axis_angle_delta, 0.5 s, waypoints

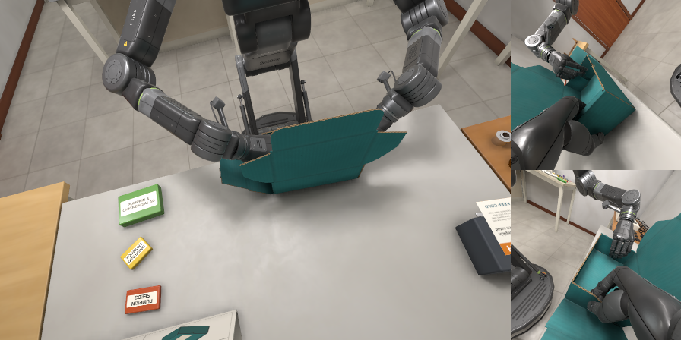R 415 -113 852, -20 4 -98, 5 100 3, 0, tips 16 39 125, 24 50 126, 5 51 121, -10 31 79, -18 32 72. L 448 115 827, 24 -12 -96, 3 99 -11, 5, tips 15 -37 124, 21 -57 124, 5 -57 125, -12 -59 121, -27 -60 109. Base. Camera 797 -138 1467, -49 -2 -87, 18 98 -12

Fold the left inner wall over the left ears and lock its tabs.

right position: -0.3 -0.1 -0.7; rotation: -0.13 0.99 -0.10 1.5; thumb: 1.0 3.1 -1.5; index: -0.5 -1.6 -0.7; middle: -0.1 -1.7 -1.1; ring: -0.1 0.1 0.0; little: 0.2 0.1 0.2
left position: 0.1 -0.1 0.3; rotation: 0.12 -0.99 0.03 19.3; gripper: 0.0; thumb: 0.0 -0.8 -0.3; index: 0.0 0.3 -0.1; middle: 0.0 0.5 -0.3; ring: 0.0 0.1 0.0; little: 0.0 0.1 0.0
base: 0.0 0.0 0.0
